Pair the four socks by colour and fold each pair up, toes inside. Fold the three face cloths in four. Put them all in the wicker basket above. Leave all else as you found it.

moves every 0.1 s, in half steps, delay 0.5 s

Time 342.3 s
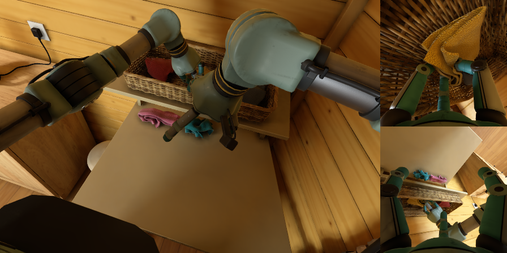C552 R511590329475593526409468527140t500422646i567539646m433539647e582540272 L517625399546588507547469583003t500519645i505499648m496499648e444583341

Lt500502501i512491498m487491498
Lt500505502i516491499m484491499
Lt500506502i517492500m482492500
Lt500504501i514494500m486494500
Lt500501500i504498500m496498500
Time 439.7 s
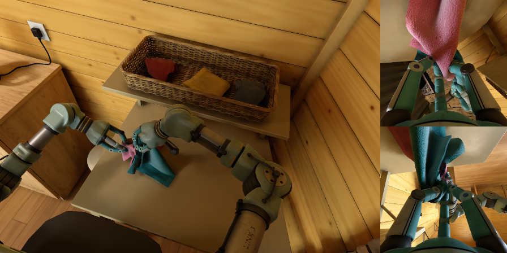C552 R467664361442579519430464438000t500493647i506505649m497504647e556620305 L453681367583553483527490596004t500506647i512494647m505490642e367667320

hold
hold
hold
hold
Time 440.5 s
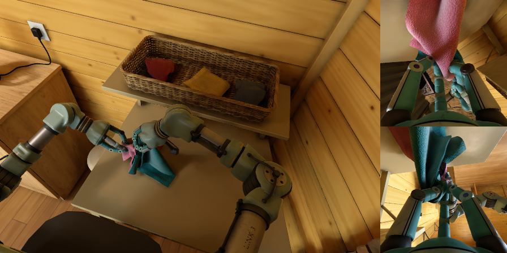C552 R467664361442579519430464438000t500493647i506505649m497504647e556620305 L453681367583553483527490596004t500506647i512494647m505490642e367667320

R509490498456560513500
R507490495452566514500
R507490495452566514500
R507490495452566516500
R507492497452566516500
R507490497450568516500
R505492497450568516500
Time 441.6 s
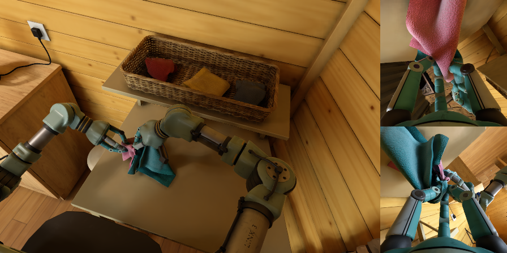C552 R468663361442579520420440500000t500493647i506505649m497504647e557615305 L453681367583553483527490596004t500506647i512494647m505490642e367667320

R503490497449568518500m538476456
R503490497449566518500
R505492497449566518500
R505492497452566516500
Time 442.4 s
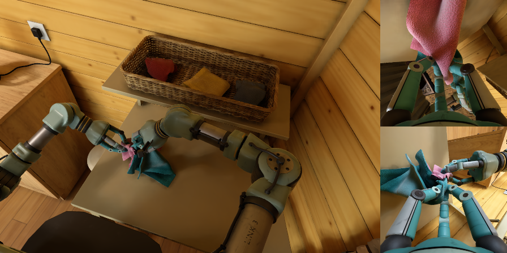C552 R468663361442579520463453580000t500493647i506505649m497504647e556606305 L452681367583553483527490596004t500506647i512494647m505490642e367667320

R503492497480526508500
hold
hold
hold
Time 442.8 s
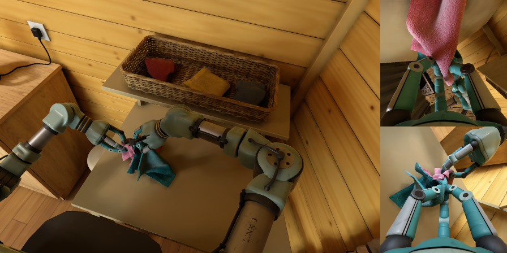C552 R468663361442579520500476597000t500493647i506505649m497503647e556601306 L452681367583553483527490596004t500506647i512494647m505490642e367667320

R503490497485522505500
R503490497471542510500
R503490497458560515500e489470504
R501492496453564519500i458475452e489466502
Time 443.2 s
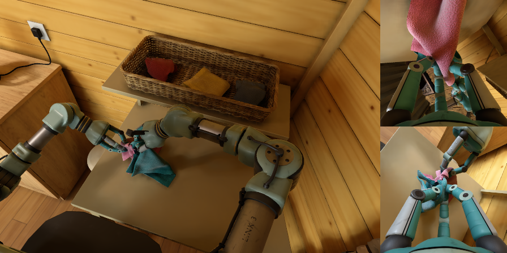C552 R468663361442579519520491598000t500493647i506505649m497503646e555599306 L452681367583553483527490596004t500506647i512494647m505490642e367667320

R503492497451566518500e487464501
R502492498451568518500e487468501
R504492499452568516500 L498502498500500500500
R502490498452568516500
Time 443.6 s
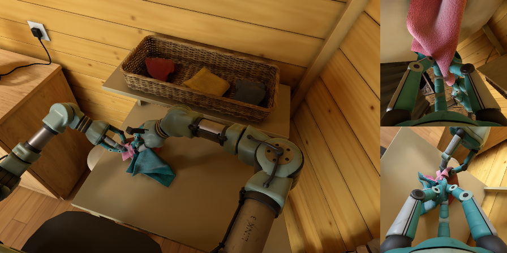C552 R468663361443580519529498596000t500492647i506505649m497503646e555597306 L452681367583553483527490596004t500506647i512494647m505490642e367667320

R503492497452566516500
R502492498453568519500
R505492497453568519500e494488501
R504490499455564517500e494488501
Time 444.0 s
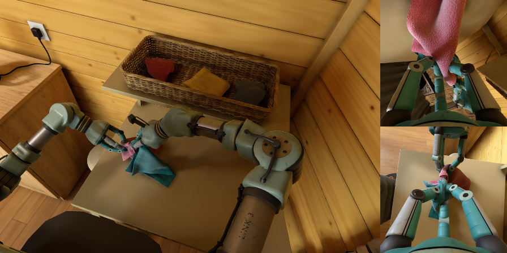C552 R468663361442579519560525576000t500492647i506505649m498503646e552591306 L452681367583553483527490596004t500506647i512494647m505490642e367667320

R504492499467546511500e498494500
R502492498482526506500e498496500
Re502502498
hold
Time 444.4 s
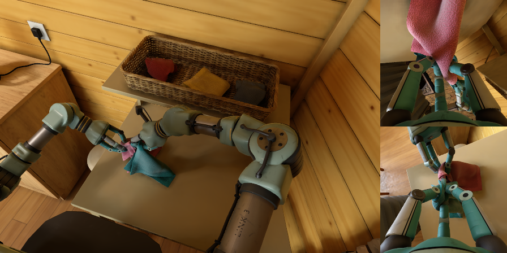C552 R468663361442580519579548539000t500492647i506505649m498503646e550586307 L452681367583553483526490596004t500506647i512494647m505490642e367667320

hold
hold
hold
hold
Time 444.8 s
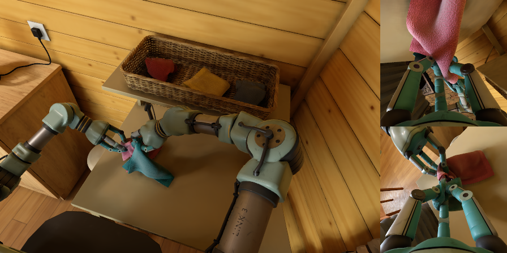C552 R468663361442579518581558506000t500492647i506505649m497503646e548584307 L452681368583553483526490596005t500506647i512494647m505490642e367667319

R520470494
R535450489
R548430484
R553426483
R543436489 Lm524526468
hold
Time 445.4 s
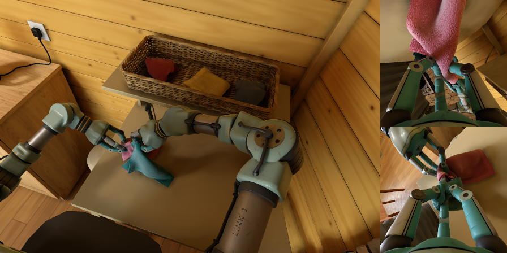C552 R468663361442579519581558504000t500492647i506505649m498503646e548584307 L452681367583553483526490596005t500506647i512494647m505490642e367667320

Rt500538470m536478458
hold
R515476499
hold
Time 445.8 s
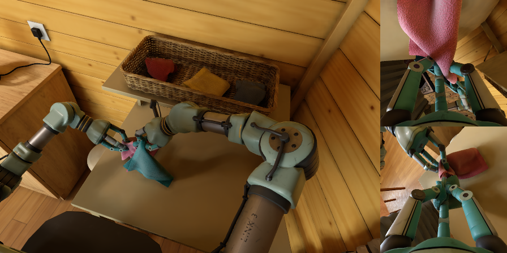C552 R473656358442580518581558504000t500491648i507505649m499503646e553581303 L454679367584551482526489596004t500506648i512494647m505491641e367667320

hold
hold
hold
hold
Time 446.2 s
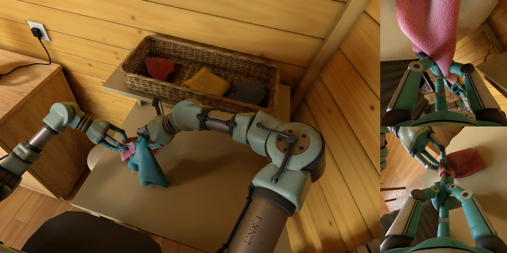C552 R474654358442580518581558504000t500490649i508503649m499502646e555579302 L454679367584551482526490596004t500506648i512494647m505491641e367667320

hold
hold
hold
hold
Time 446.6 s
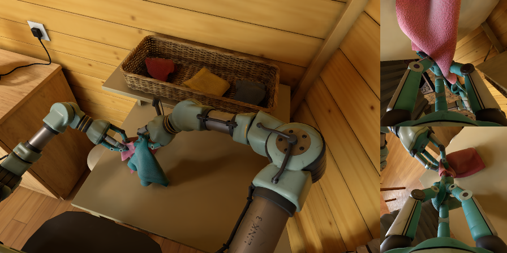C552 R475654358442580518581558504000t500489649i508503649m499502646e555579301 L454679367584551482526490596004t500506648i512494647m505491641e367667320

hold
hold
R516474499
R526460495
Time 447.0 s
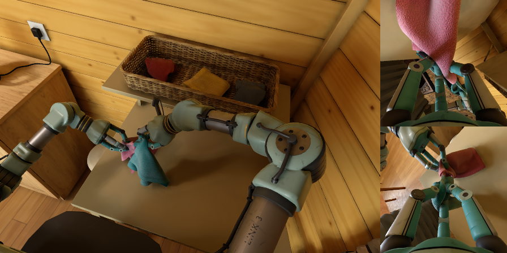C552 R475654358442580518581558504000t500489649i508503649m499502646e555579301 L454679367584551482526490596004t500506648i512494647m505491641e367667320

R537444492
R547430490e547490461
R552426489e550490458
R545432491t500539469e543492464
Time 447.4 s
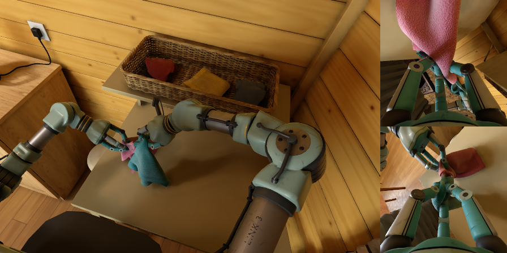C552 R475654358442580518581558504000t500489649i508503649m499502646e555579301 L454679367584551482526490596004t500506648i512494647m505491641e367667320

R536444493503504503500
R529450498t500541468
hold
hold
